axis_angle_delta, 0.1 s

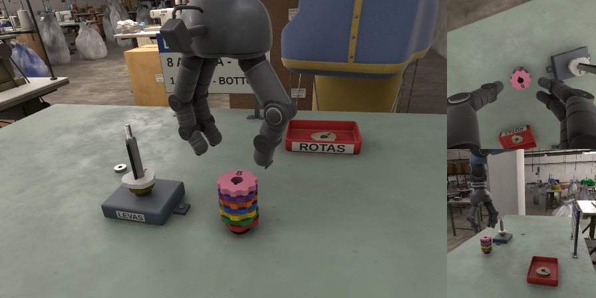R 854 87 142, -1 0 -100, -5 -100 1, 66, tips 0 -47 176, 15 41 178, -15 41 178. Camera 1140 294 315, -70 -54 -46, -58 81 -8

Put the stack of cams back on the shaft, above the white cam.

position: -0.1 0.3 -1.6; rotation: 0.28 -0.32 -0.91 1.0; gripper: 6.5; thumb: 0.0 0.2 0.0; index: 0.0 0.2 0.0; middle: 0.0 0.3 0.0
